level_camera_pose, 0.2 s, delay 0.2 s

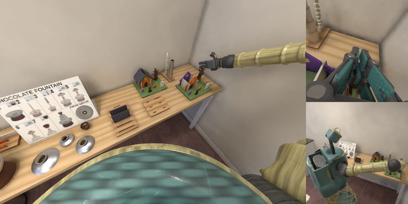R 403 519 809, -40 56 72, 87 0 49, 5. Base. Head -1 51. Camera 695, 0 78 63, 100 0 0
R601630452460556572587500549005 B500500500 E500500

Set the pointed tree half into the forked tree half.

R601631452460556572587500549000
